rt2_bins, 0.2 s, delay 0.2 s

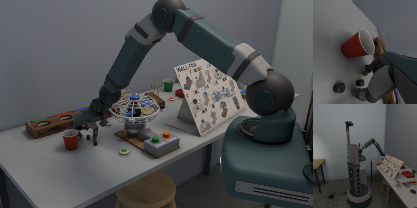R 679 -174 15, 4 -32 -95, 99 13 0, 23, tips 15 21 124, 15 76 124, 7 43 69. Base. Camera 123 785 580, 26 -89 -37, -96 -29 2

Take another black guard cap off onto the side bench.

0 128 128 128 128 128 128 203 128 128 128 128 128 128 128 128 128 128 128 128
